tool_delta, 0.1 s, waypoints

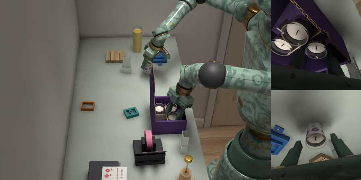R 66 1107 1498, -28 94 18, -55 -1 -83, 70. L 168 1106 1112, -28 94 -20, 61 1 -79, 47. Base. Camera 1170, 0 65 76, 100 0 0

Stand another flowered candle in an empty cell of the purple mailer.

R500500500500500500476 L501500502500500500501 B500500500
